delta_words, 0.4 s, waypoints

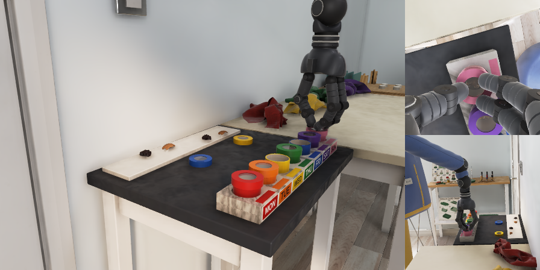R 288 197 806, 0 100 0, 58 0 -82, 10, tips 0 -16 175, 15 17 177, -15 16 177. Camera 274, 0 28 96, 100 -1 0

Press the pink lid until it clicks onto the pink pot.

R left 1 tipaway 0 close 7t500504499i500497500m500497499
